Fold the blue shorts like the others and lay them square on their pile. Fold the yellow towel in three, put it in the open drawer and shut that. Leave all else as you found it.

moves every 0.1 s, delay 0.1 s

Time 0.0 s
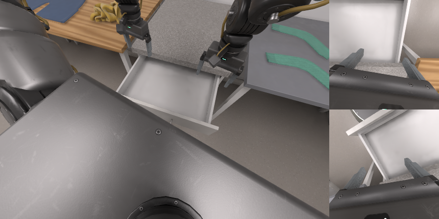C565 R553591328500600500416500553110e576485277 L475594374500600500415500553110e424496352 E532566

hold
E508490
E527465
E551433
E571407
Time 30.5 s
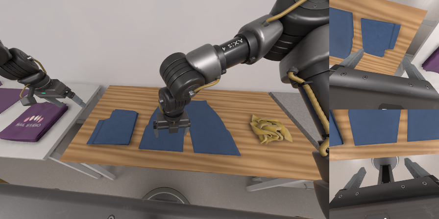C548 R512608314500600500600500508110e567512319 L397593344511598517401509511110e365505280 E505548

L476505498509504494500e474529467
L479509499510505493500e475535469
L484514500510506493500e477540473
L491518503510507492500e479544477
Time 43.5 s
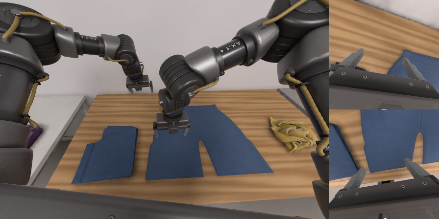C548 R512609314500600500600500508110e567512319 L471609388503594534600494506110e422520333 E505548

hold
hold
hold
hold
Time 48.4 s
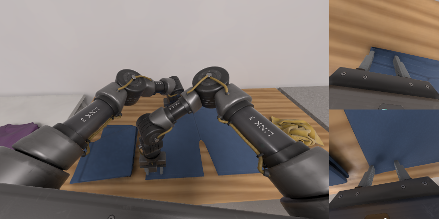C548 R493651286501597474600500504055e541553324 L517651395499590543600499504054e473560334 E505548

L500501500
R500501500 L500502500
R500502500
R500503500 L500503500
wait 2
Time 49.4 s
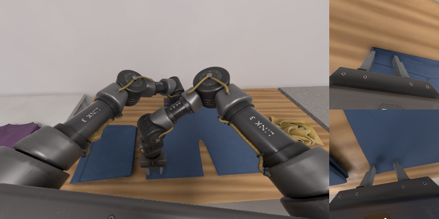C548 R493652287501597474600500504045e542553324 L518651396499590543600500504044e474561334 E505548

R503502500500500500494 L503504500500500500495
R504502500 L504503500500500499500
R504502500500500500494 L504503500500500499495
R504502500 L504504500
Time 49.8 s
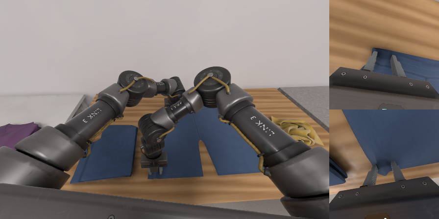C548 R494652287501597475600500504033e543553324 L519651396499590543600499504034e475561334 E505548

R503503500500500500495 L504504500499500500494
R504502500 L505504500
R504502500499500500494 L505503500500501500494
R505502500 L504503500
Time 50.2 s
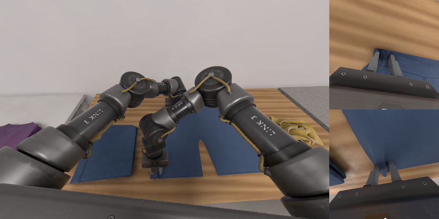C548 R495652287501597475600500504023e543553325 L520651396499590543600499504023e477562333 E505548

R504502500499500500494 L503504501500500500494
R504503500 L504504501
R504502500500500500494 L504504500499500500494
R504502500 L504504500
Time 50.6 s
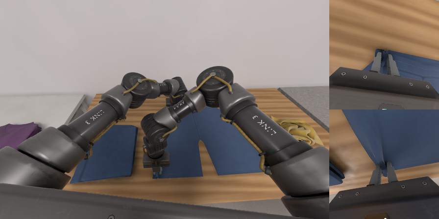C548 R496652287501597474600500504012e545553325 L521651396499590543600500504012e478562332 E505548

R504503500500500500496 L504504501500500500496
R504502500 L504504501
R504502500 L503504501
R505503500 L503504501
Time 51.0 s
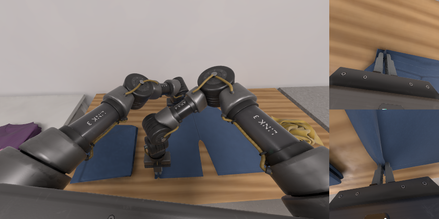C548 R497652287501597475600501504008e546553325 L522651396498590543600500504008e480563332 E505548

L504503501
R503502500
L502504501
hold
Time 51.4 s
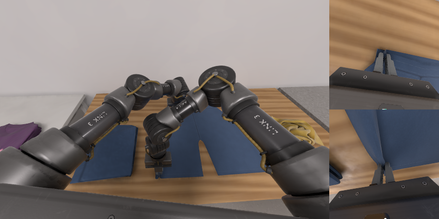C548 R498652287500597475600501504008e547553325 L523651396498590543600500504007e481563331 E505548

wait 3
R502503500 L501503501
hold
hold
R503497500 L504499500499500499500
R504491501 L506495500
R504486501499501500500 L507492501
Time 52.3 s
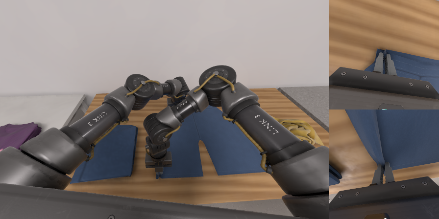C548 R499651287501597475600500504007e547553325 L524650395499591542600499504007e481563331 E505548

R504484500498501500495 L506490501500501499500e500499501
R505483500 L505490500
R505481500498500500500 L504490500500500498500
R507479501497500501500 L505489500500500498500
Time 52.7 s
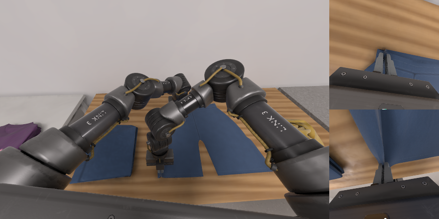C548 R500645287500596473600501503003e550549326 L526647395500591542600498503007e481562331 E505548

R508476501496500502500 L505488500500501497500
R511474500496500503500 L506488500500501497500
R511472500495500503500 L505487501500501496500
R513471500494501504500 L506486500500501496500
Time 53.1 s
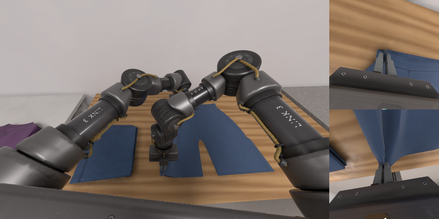C548 R504635287497595469600504503003e557543326 L528642395504591542600495503007e479559332 E505548

R515470501493501505500 L505486500501501496500
R517470501493501505500e538483498 L507487500501501495500
R519471500493500505500 L508488501500501495500
R520473501494500505500 L509488501500501495500
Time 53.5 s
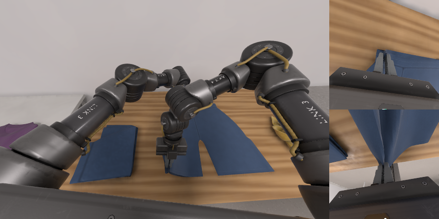C548 R509624287491592461599510501003e570537326 L530637395510590542599489501007e476555333 E505548

R522476501495501505500 L510488501500501495500
R524478501496501505500 L511489501500501495500
R526479501496501505500 L513489501500501495500
R527480501496500504500 L514490500501501495500
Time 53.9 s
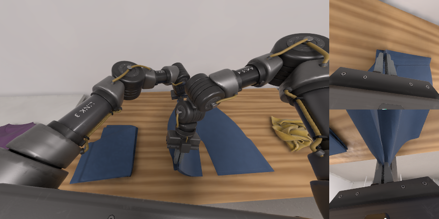C548 R518615288485588456599517500003e586532324 L534633396516590542598482500007e474553334 E505548

R528481501497501504500 L515490500501501495500
R528483501497501504500 L514491500501501496500
R529485501497501505500 L515491501500501496500
R529487501497500504500 L516493501500501496500
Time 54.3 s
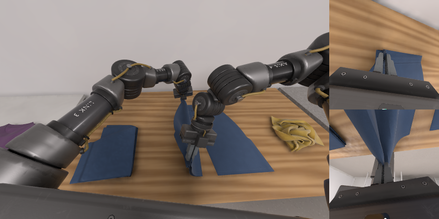C548 R529608288479585452597523498003e603530319 L540629396522588542597477499007e475552334 E505548

R528488500498500504500e536494480 L515494501500501496500
R527490500498501503500e533494480 L514495500500501496500
R525491500499501503500 L512495501501501496500
R523493501499501503500 L512495501501501496500
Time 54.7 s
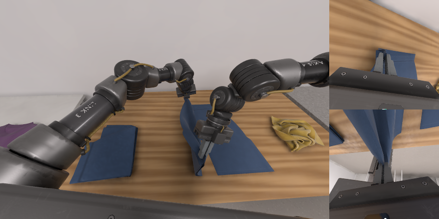C548 R540603288474583451596528496003e617528311 L545627396527587542596472498007e477552333 E505548

R522495500499500503500 L511497501
R520496501499500503500 L511497501500500497500
R519496500 L511498501500500497500
R517497500500501502500 L510498500
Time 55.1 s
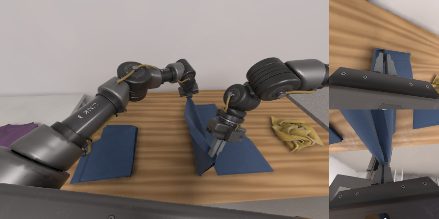C548 R548601288471581450595531495003e627528304 L549626396530586542595468497007e479553332 E505548

R516497500499501502500 L508498500501501498500
R511498500 L505498500
L502499500500500499500
hold
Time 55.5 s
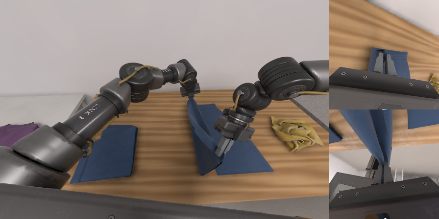C548 R553600289468581450594533494003e633529299 L552625396533585542594466496007e481553331 E505548

hold
hold
hold
hold
